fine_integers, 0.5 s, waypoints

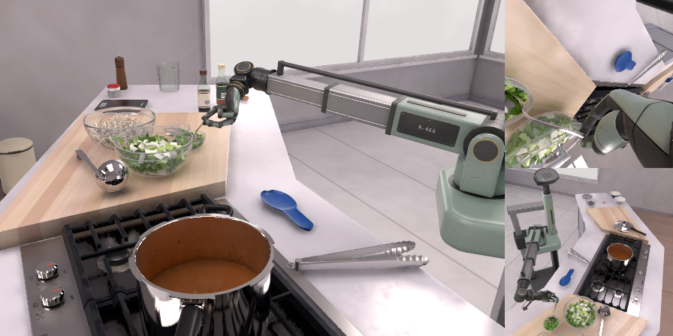R 848 -20 180, 64 76 -10, -66 47 -59, 0, tips 14 42 124, 24 52 125, 7 55 125, -10 44 56. Camera 320 1250 637, 26 -87 -41, -96 -29 1
84802,-1988,17988,-11495,12216,1784,0,1411,4215,12403,2416,5236,12470,665,5466,12527,-1014,4366,5556

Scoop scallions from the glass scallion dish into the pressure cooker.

84717,-1918,17266,-11734,12025,1394,0,1525,6077,11595,2155,4311,12063,577,4632,12146,-1012,4371,5551
